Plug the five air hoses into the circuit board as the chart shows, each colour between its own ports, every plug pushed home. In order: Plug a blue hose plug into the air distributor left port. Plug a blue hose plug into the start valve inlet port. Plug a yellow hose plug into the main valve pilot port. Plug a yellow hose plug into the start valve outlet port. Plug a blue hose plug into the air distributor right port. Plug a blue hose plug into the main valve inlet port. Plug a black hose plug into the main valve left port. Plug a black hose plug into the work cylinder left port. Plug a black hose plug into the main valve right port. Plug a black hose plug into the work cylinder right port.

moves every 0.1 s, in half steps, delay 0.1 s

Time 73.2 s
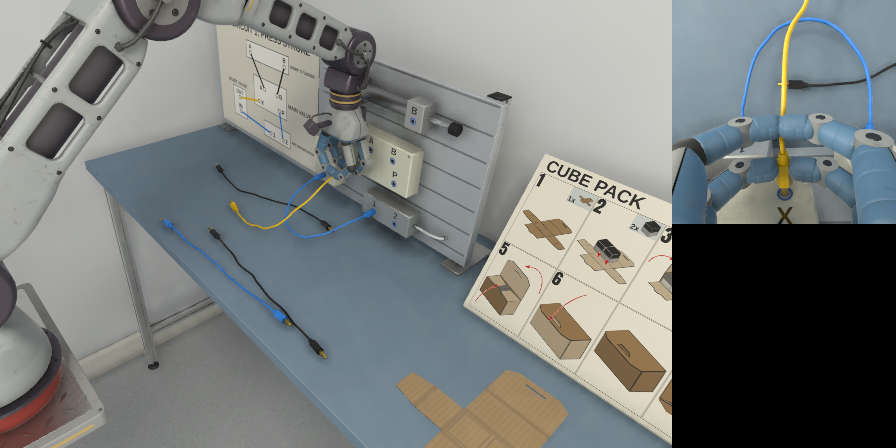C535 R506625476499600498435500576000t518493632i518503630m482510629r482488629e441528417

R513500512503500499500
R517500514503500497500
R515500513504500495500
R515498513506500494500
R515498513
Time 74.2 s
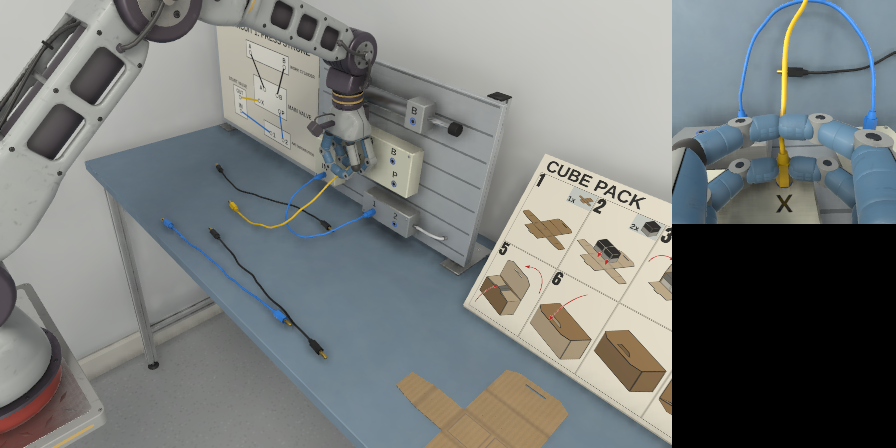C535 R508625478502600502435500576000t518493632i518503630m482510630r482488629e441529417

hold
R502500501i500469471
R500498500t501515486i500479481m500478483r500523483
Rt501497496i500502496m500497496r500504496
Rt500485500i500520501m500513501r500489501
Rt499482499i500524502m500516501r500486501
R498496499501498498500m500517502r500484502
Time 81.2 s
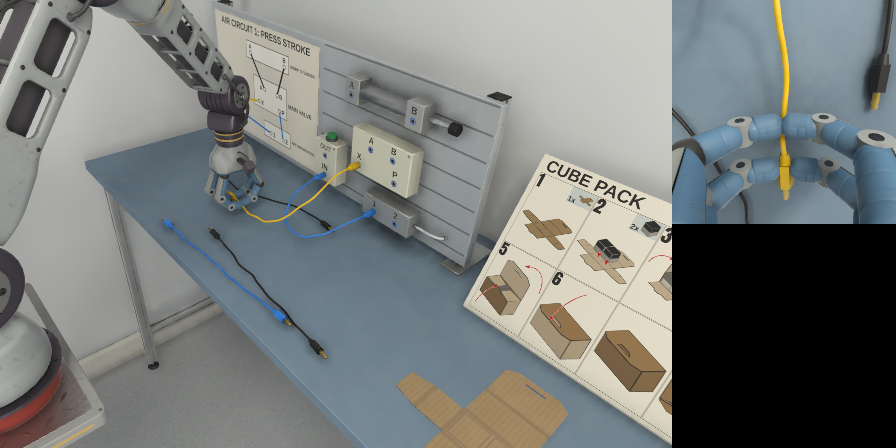C535 R450649486503600496420500440000t518493631i518505631m482511629r482489629e416521426

R503410499509516497500
R507430498521524494500
R513454498532530491500
R520472496538532491500
R526482498538534491500
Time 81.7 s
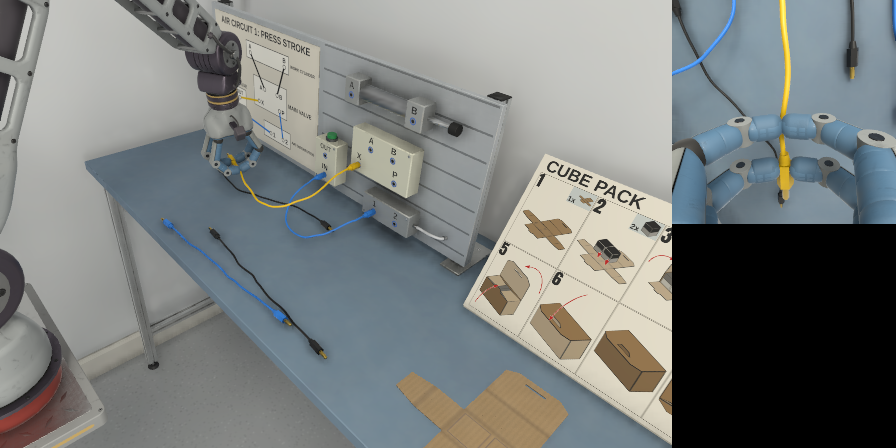C535 R452628486509599510411513455000t518493631i518506631m482511629r482489629e409510411

R530490499537536495500
R534498500534538498500
R535502501526542504500
R537506501520546510500
R537510501515548513500
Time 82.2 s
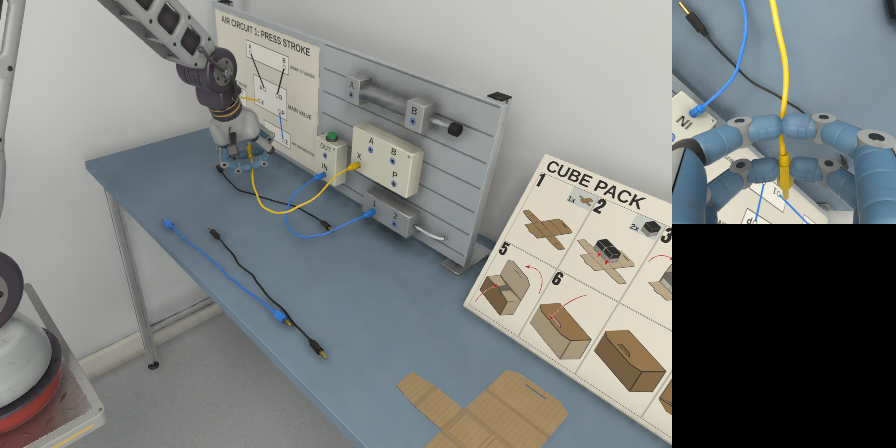C535 R460626486521591535403524496000t518493631i518506631m482511629r482489629e408506403

R537512501512548516500
R537510503505546518500
R536510505497544522500
R534506504488542526500
R534506504481540528500
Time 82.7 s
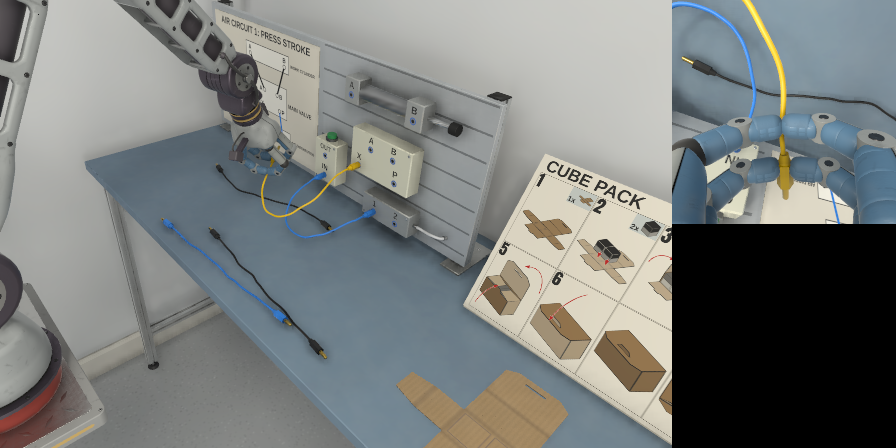C535 R470628487522592531409508540000t518493631i518506631m482511629r482489629e414509407

R531504508476536528500
R531504508475532528500
R531502510476528524500
R532504512479526519500
R530504518486520510500
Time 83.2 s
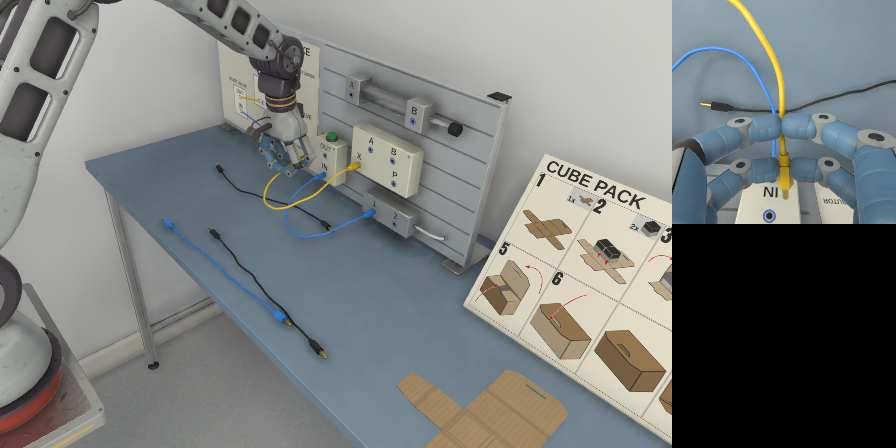C535 R479630488504600506426499567000t518493631i518506631m482511629r482489629e425520418

R526504519492514506500
R515502513497508503500
hold
hold
hold
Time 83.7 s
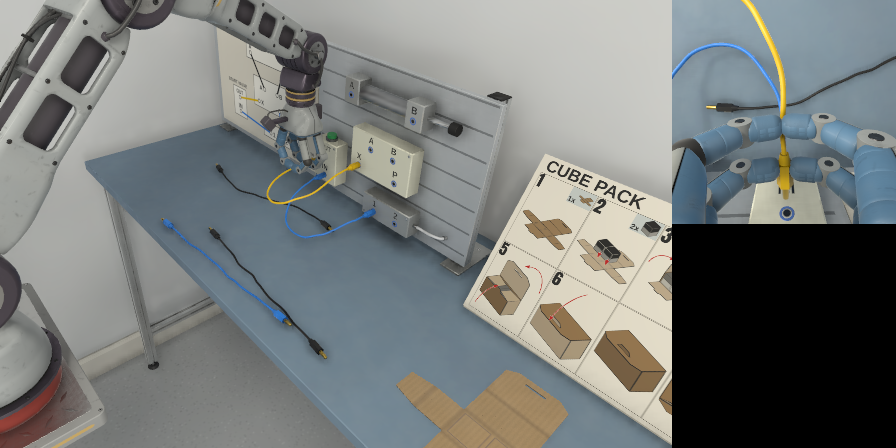C535 R484630491498600499435500576000t518493631i518506631m482511629r482489629e431527424

R505500506
R510500509
R513500512
R513500512
R510502509
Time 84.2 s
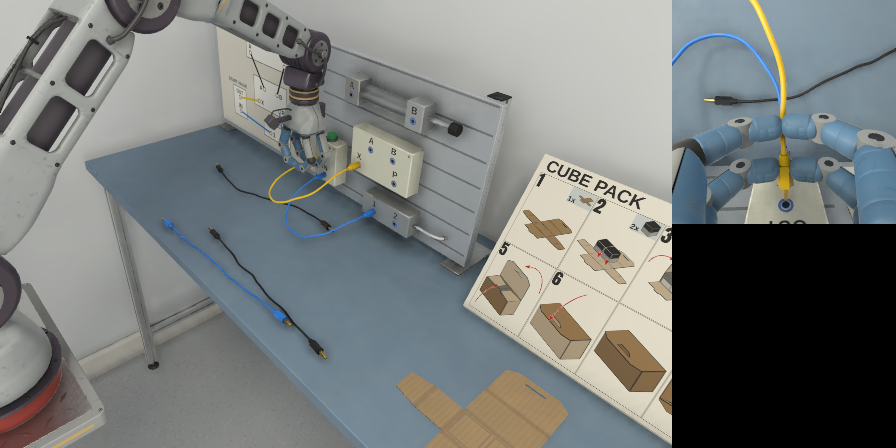C535 R486630493498600499435500576000t518493631i518506631m482511629r482489629e432529425

R508500507
R506498506
R505500504
R505500504
R505500504
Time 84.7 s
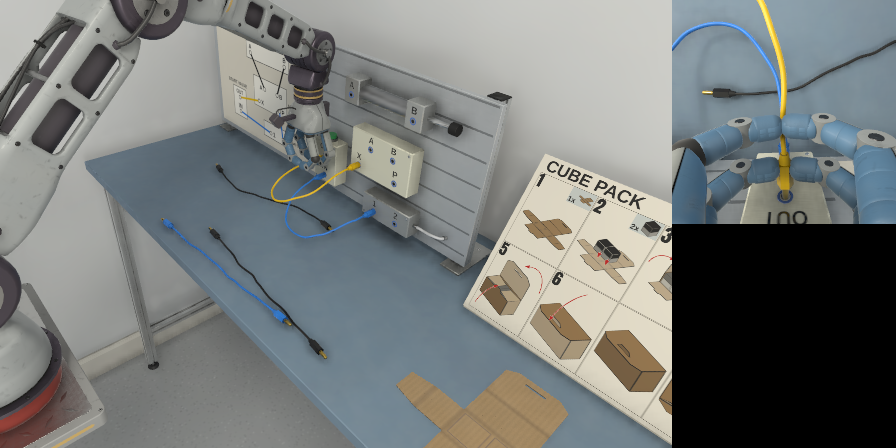C535 R488630495498600499435500576000t518493631i518506631m482511629r482489629e434531427

R503500503
hold
hold
R506500506
R513500512
R517500514
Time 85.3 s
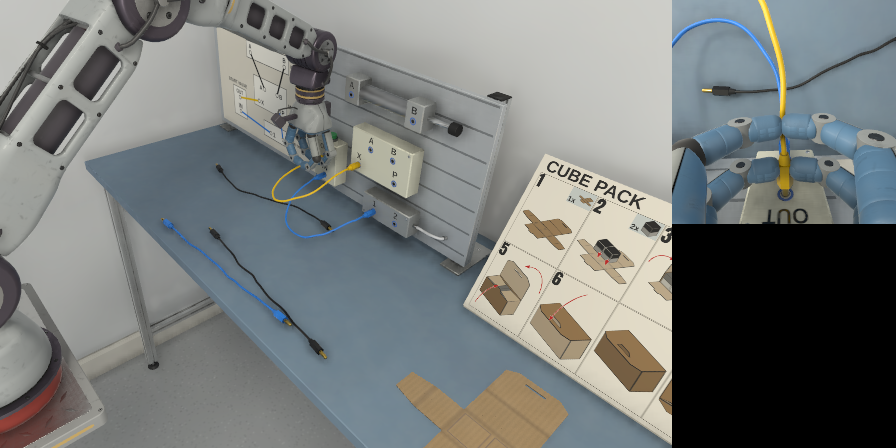C535 R489630496498600499435500576000t518493631i518506631m482511629r482489629e434532428

R515500513
R515500513
R515500513r500531475
R510500509
hold
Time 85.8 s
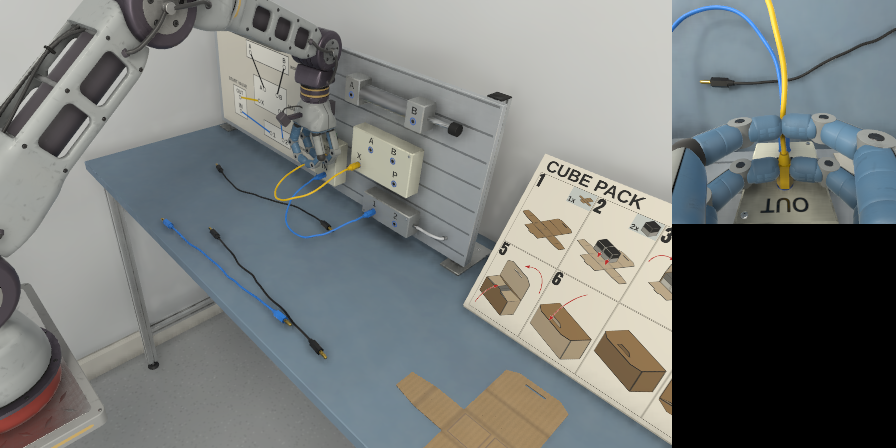C535 R491631497498600499435500576000t518493631i518506631m482511629r482489629e436534429

R506500506
R501500503
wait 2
R502500501i500467469r500530475
R500500500t501514487i500477480m500478484r500522484
Rt501497496i500499494m500497496r500503496
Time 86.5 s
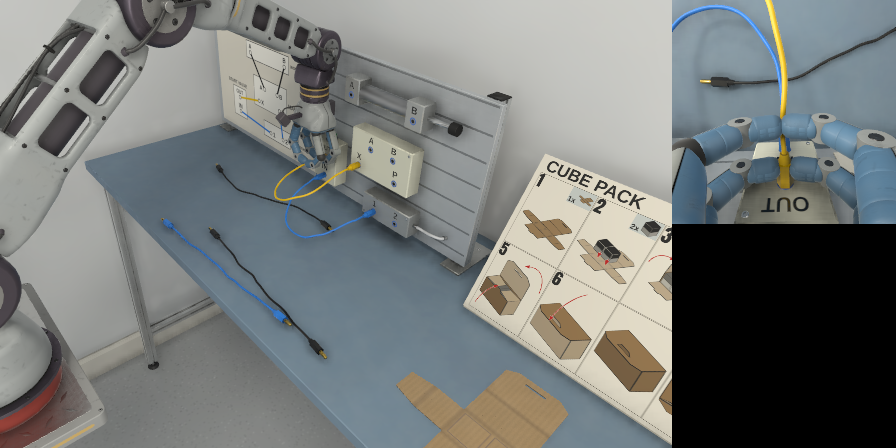C535 R491630497498600499434500576000t518493631i518506631m482511629r482489629e436534429

Rt500484501i500517499m500512501r500488501
R500500500t500482500i500521500m500515501r500485501
R498496499t500484502i500521502m500516503r500483502
R497476497t500494500i500510501m500507502r500492501
R490456491500498500500i500502500r500498500
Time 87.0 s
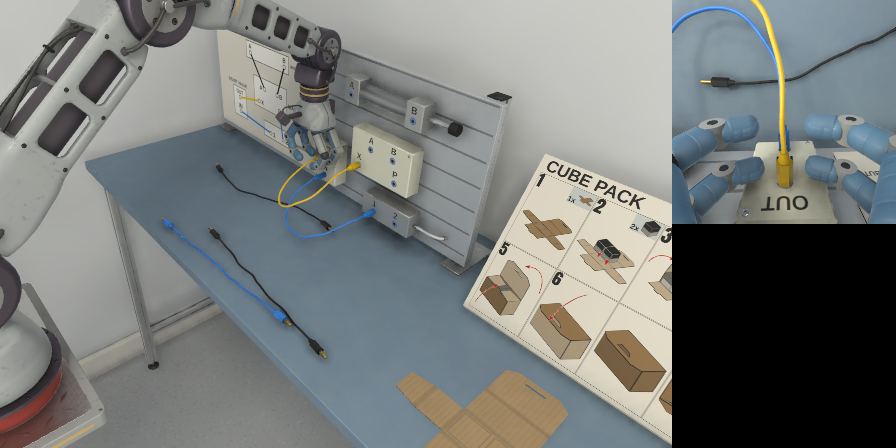C535 R490629497498600499435500576035t519474631i518525630m482525630r482475630e435534429

R465456470506488494500t500502500m500499500r500501500
R441474454514478488500
R434492456523472480500
R437512466527468473500
R440518471528466471500
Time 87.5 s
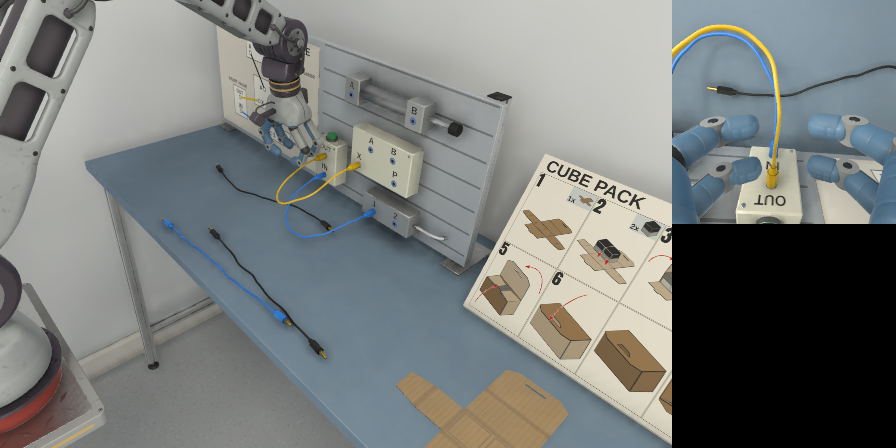C535 R479623489509599513422499563034t519475631i518525630m482525631r482474630e424518416

R443522474526464470500
R440524477522460471500
R436522478513458473500
R436522476501454477500
R434522475490450484500
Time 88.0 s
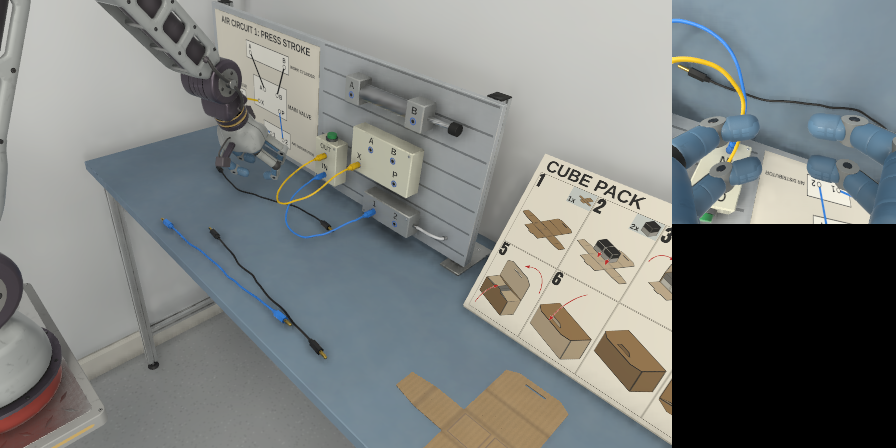C535 R464628484524590536407511535034t519475631i518525630m482525631r482474630e410506403

R434522475483450488500
R433520479480450490500
R435520480477452493500
R437520480474454496500
R439518481470456501500
